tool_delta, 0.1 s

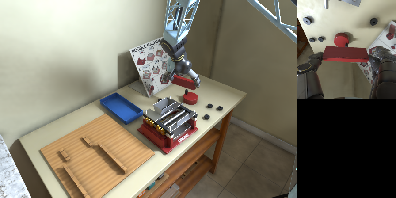R 167 534 905, 27 88 39, -81 -1 58, 129, tips 0 -79 176, 30 95 176, 0 73 178, -30 95 176. Base. Camera 697, -2 59 81, 100 3 0

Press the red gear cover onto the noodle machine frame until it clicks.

R544497462503499504485t500522503i500500500m500466501r500500500 B500500500
